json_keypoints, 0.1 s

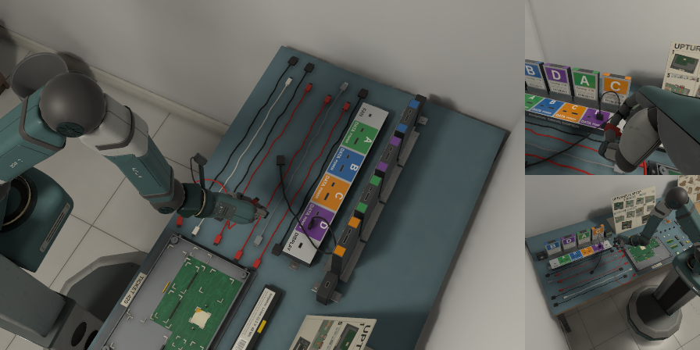R 308 -439 161, 57 -13 -81, -21 -98 0, 3, tips 18 34 106, 18 59 108, 7 45 63. Base. Camera -166 -757 1431, 39 23 -89, 38 -92 -7
{"arm": {"points": [239.4, -423.8, 258.8, 310.1, -427.7, 161.3, 305.3, -450.1, 161.3], "thumb": [18.0, 34.0, 106.0], "index": [18.3, 59.1, 107.8], "middle": [6.7, 44.7, 62.6]}, "base": [0.0, 0.0, 0.000]}

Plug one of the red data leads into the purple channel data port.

{"arm": {"points": [268.0, -469.8, 259.2, 337.5, -474.3, 161.0, 333.5, -493.9, 161.2], "thumb": [19.0, 41.0, 103.0], "index": [19.3, 53.1, 104.7], "middle": [6.6, 44.8, 63.4]}, "base": [-0.1, 0.0, 0.000]}
